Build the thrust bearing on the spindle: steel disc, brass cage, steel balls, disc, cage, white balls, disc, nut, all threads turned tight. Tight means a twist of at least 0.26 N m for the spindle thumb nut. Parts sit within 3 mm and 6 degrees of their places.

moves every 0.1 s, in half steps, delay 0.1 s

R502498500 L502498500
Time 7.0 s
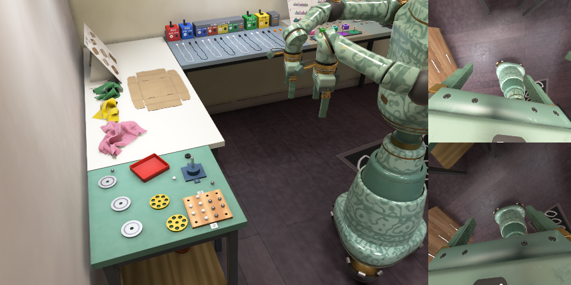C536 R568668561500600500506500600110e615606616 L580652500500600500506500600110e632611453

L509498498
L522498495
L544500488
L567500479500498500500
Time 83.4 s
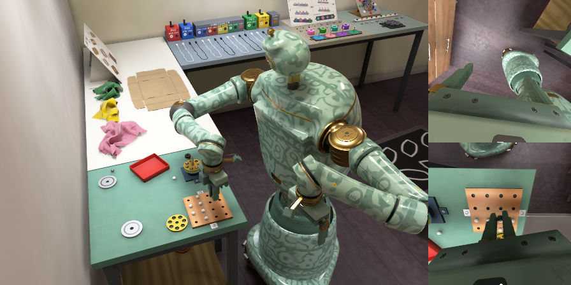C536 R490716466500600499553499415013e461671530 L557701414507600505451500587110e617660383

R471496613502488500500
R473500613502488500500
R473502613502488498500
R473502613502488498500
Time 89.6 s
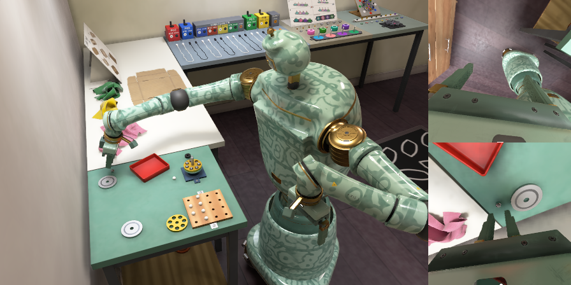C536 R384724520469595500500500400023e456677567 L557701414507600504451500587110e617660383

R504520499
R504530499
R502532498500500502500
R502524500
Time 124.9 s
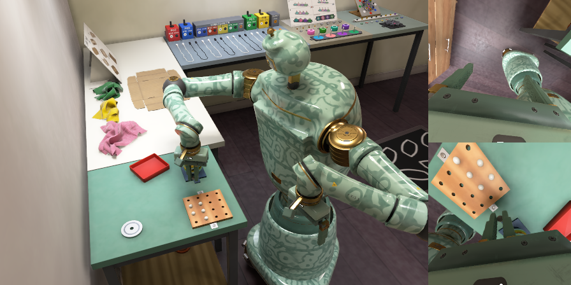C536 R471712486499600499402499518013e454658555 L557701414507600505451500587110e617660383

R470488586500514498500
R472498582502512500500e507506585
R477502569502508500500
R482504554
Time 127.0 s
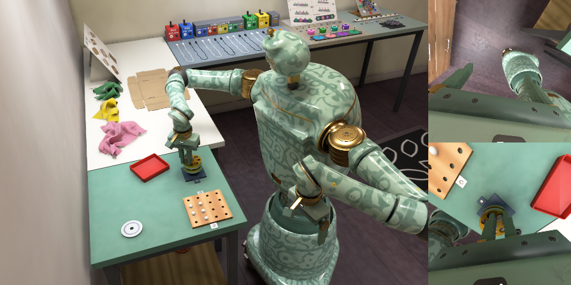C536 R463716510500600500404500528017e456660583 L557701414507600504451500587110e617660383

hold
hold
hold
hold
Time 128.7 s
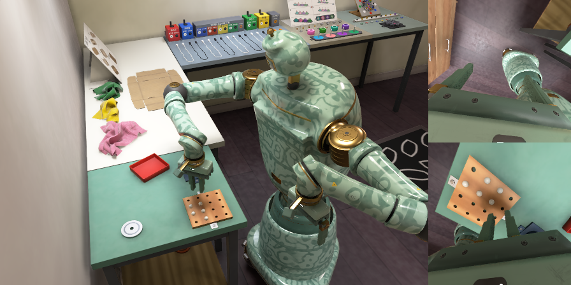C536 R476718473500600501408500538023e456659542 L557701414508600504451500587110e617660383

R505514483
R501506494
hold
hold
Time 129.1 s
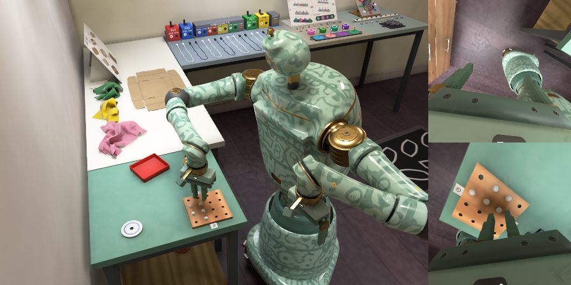C536 R478722468500600501408500539023e458661538 L557701414507600504451500587110e617660383

hold
hold
R502510500
R502520500
R502530500
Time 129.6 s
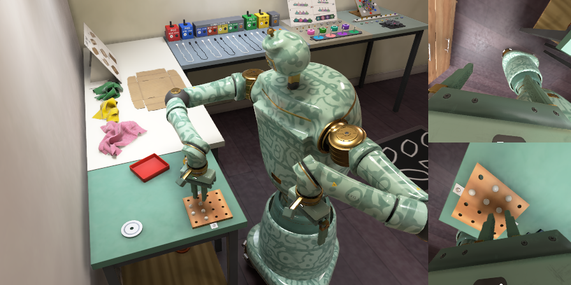C536 R478723468500600500408500539023e457662538 L557701414507600504451500587110e617660383

R502532500
R502524502
R500512500498500500500
hold
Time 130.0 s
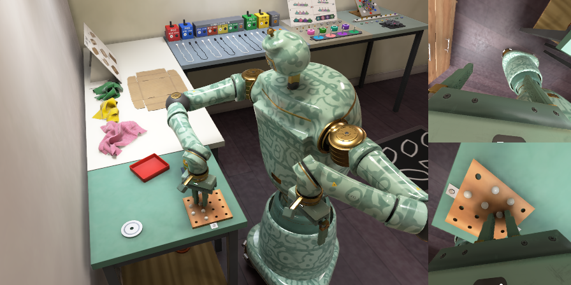C536 R478729468500600500408500539023e458666538 L557701414507600504451500587110e617660383

hold
hold
R502500502500500500488
hold
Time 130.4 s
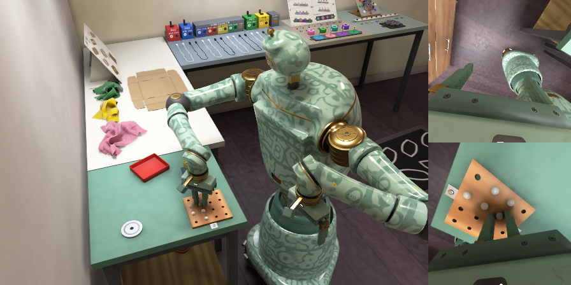C536 R478730468500600500408500539014e458667538 L557701414507600504451500587110e617660383

hold
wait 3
R502486502
R501470506
R497446518
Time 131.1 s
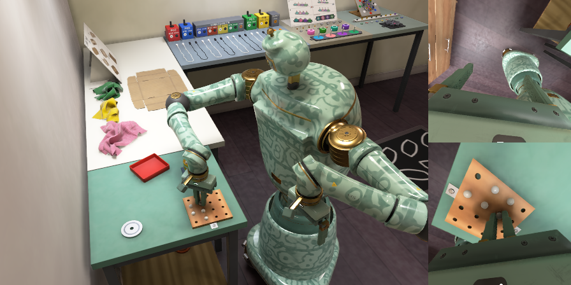C536 R478727469500600500408500539013e457665538 L557701414507600504451500587110e617660383

R494428531
R492418543
R490418555
R487426569502502498500e491454568
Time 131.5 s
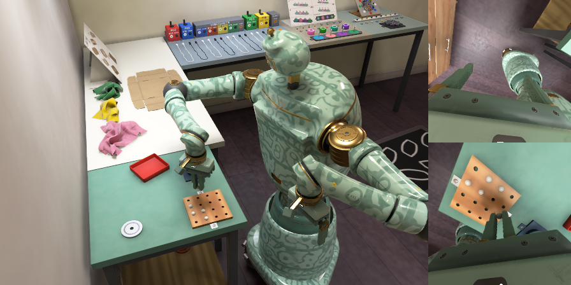C536 R477713476500600499408500539013e456656544 L557701414507600505451500587110e617660383

R485440581
R483462592
R482482598502502500500
R481494602
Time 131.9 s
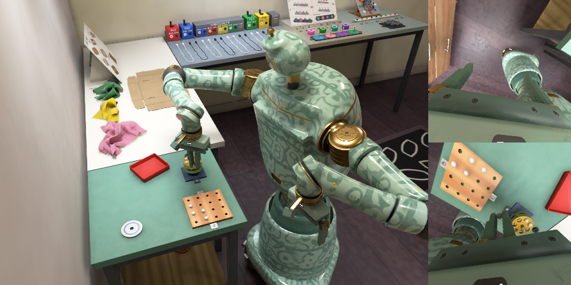C536 R473703493500600500408500540013e454649560 L557701414507600505451500587110e617660383

R479500602
R479506600
R483514592
R489528569
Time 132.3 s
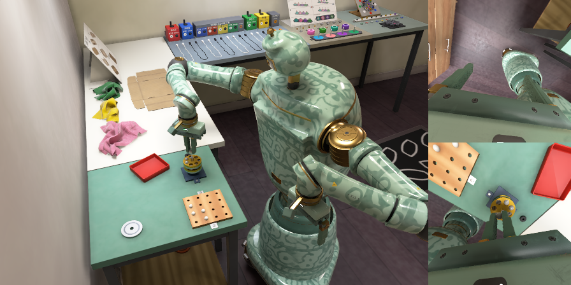C536 R469703513500600500408500540013e457649582 L557701414507600505451500587110e617660383

R492536545
R496532524
R498522512
R499512504
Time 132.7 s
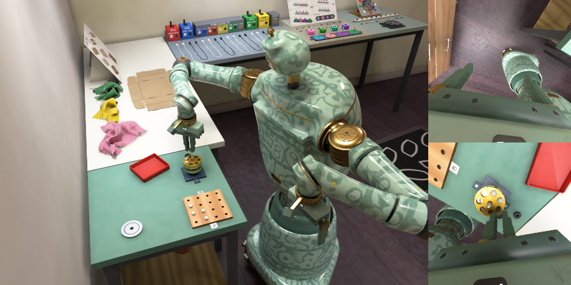C536 R467710522500600500408500540013e460654593 L557701414507600504450500587110e617660383

hold
hold
hold
R502498500
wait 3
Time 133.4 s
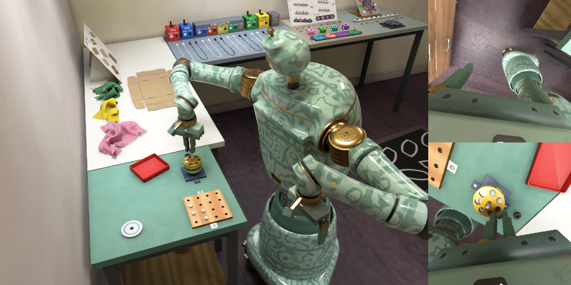C536 R467711522500600501408500540013e460655594 L557701414507600504451500587110e617660383

R500506498498502500500
R503516494
R503520494
R503520496
R502514498
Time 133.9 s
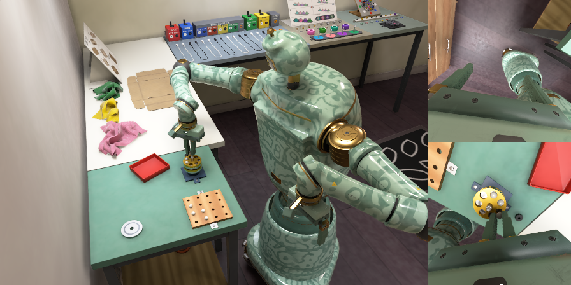C536 R467713521500600500409500541013e460657593 L557701414507600504451500587110e617660383

R500508500500500500504
hold
hold
hold
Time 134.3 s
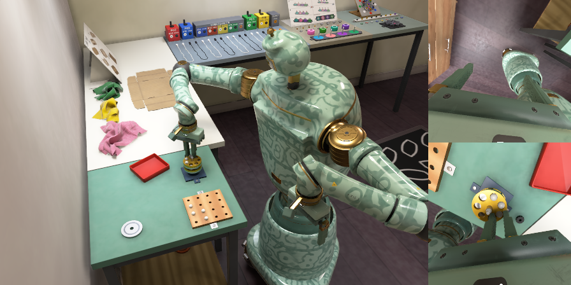C536 R467716521500600500409500541017e460658593 L557701414507600504451500587110e617660383

hold
R502484500
R501470496
R499456471500496500500
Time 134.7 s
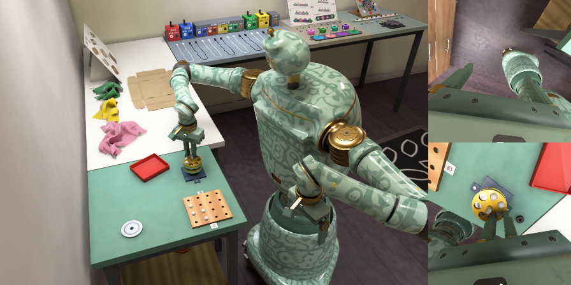C536 R467715521500600500409500541017e460657593 L557701414507600504451500587110e617660383

R500454443500490500506
R502468415500486500500
R503486399500484500500e475496396
R504498393500484500500
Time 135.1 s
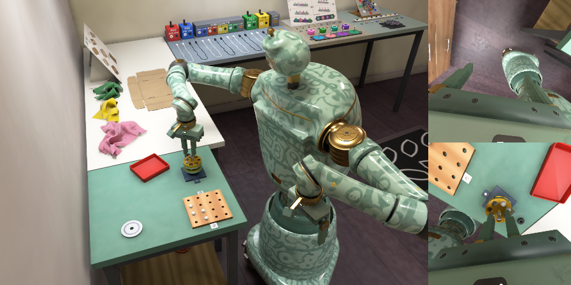C536 R467706510500600500407500536023e456652582 L557701414507600504451500587110e617660383

R504504393498482502500
R504514393498482502500
R503528397498484502500
R504544405500486502500
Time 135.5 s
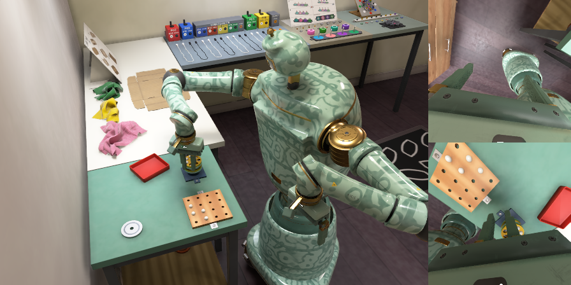C536 R468707488500600500403500524023e454653559 L557701414507600504451500587110e617660383

R504554415498488502500
R503552429498492502500
R500544447498496500500
R500532465
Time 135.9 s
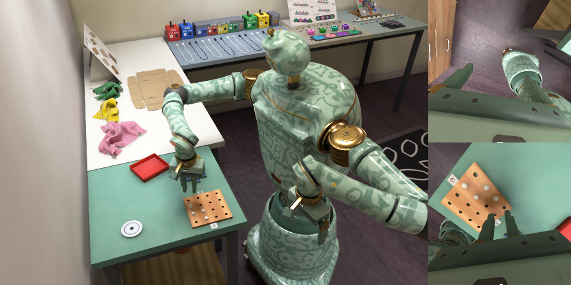C536 R469717470500600500401500516023e456661541 L557701414508600504451500587110e617660383

R500520480
R500508492
R500502498
hold
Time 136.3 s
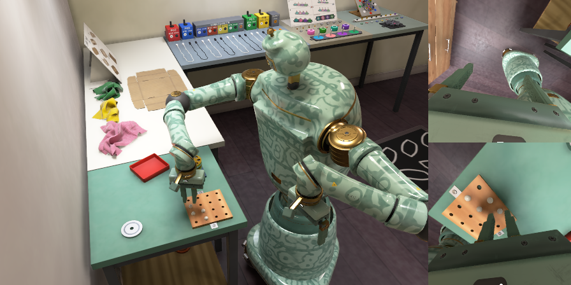C536 R469722464501600500401501515023e458664536 L557701414507600504451500587110e617660383

hold
hold
R500510500500498502500
R500522500
R500532500
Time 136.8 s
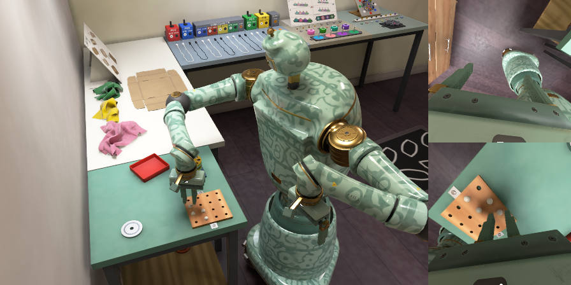C536 R469723464500600500401500514023e458665536 L557701414507600504451500587110e617660383

R500532500
R502524500
R500514500
hold
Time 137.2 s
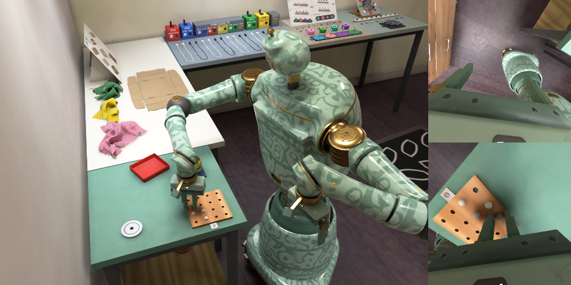C536 R469729464500600500401500514023e459669536 L557701414507600504451500587110e617660383

hold
hold
R500498500500500500488
hold
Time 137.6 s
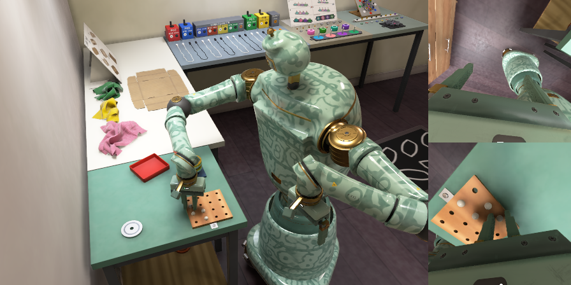C536 R469730464500600500401500514022e459669536 L557701414507600504451500587110e617660383

hold
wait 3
R502486502e500498502
R501470506500498500500e497488506
R501450516500488500500
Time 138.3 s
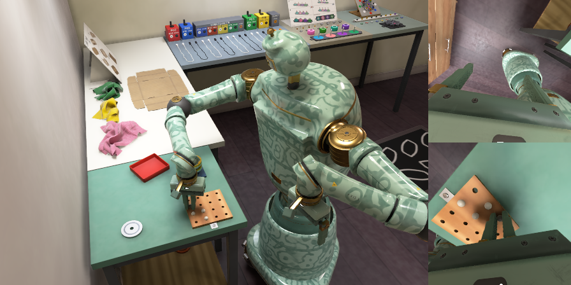C536 R469729464500600500401500514013e459669536 L557701414507600504451500587110e617660383

R500436531500478500500
R502432543500470500500
R502438553502466500500
R500454563502464500500
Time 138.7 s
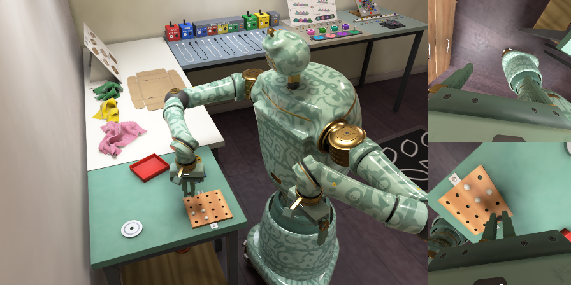C536 R469715471500600499400500497013e456661544 L557701414507600505451500587110e617660383

R499470569500464500500
R500486575500464498500
R501494580502464498500
R501498584502464500500
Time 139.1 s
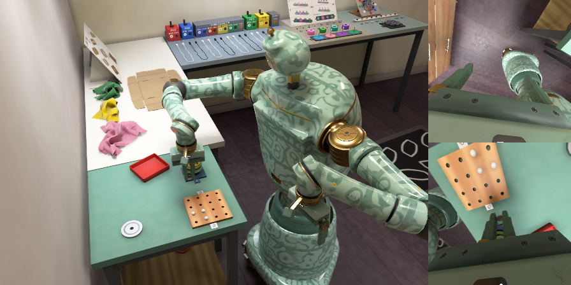C536 R469710484499600499403499475013e454659555 L557701414507600505451500587110e617660383

R501500584502468500500e501516580
R500502575502478498500
R500504563502488498500
R500504543
